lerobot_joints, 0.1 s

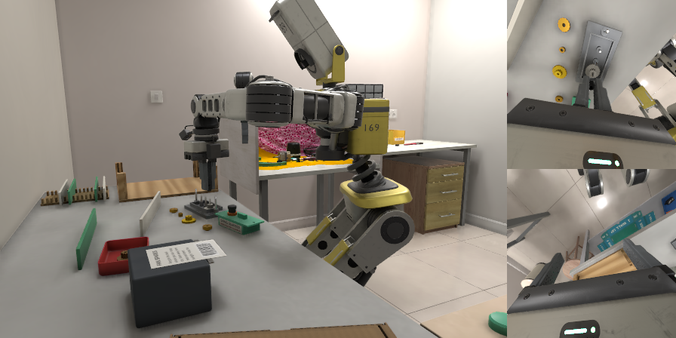R joints 100 52 -76 130 -71 103 -99, 309 -172 915, 0 0 -100, 0 100 0, 110. L joints 95 51 -93 113 -87 90 10, 405 197 823, 0 0 -100, -79 -61 0, 10. Torso joints 261. Base. Camera 284 1124 1022, 0 -99 -17, -100 1 -2
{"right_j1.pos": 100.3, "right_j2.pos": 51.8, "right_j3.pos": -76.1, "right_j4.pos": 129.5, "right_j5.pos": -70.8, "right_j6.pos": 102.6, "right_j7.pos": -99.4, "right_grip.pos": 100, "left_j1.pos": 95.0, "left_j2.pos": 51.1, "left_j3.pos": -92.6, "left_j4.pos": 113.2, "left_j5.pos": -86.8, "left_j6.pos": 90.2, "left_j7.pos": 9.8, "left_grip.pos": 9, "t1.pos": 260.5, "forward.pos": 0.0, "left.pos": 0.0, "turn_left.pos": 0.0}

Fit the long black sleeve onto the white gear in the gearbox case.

{"right_j1.pos": 100.3, "right_j2.pos": 51.8, "right_j3.pos": -76.1, "right_j4.pos": 129.5, "right_j5.pos": -70.8, "right_j6.pos": 102.6, "right_j7.pos": -99.4, "right_grip.pos": 100, "left_j1.pos": 94.7, "left_j2.pos": 50.6, "left_j3.pos": -92.3, "left_j4.pos": 113.3, "left_j5.pos": -86.8, "left_j6.pos": 90.0, "left_j7.pos": 7.7, "left_grip.pos": 6, "t1.pos": 260.6, "forward.pos": 0.0, "left.pos": 0.1, "turn_left.pos": 0.0}
